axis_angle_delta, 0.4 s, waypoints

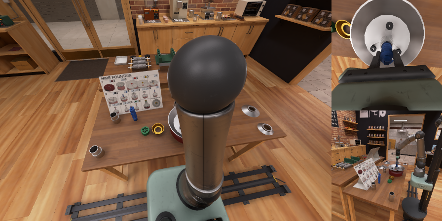R 391 -81 192, -1 1 -100, 22 -97 -1, 33. Base. Camera 8 138 709, 63 -10 -77, -16 -99 0

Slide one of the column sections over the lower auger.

position: 0.0 0.0 -0.1; gripper: 5.0
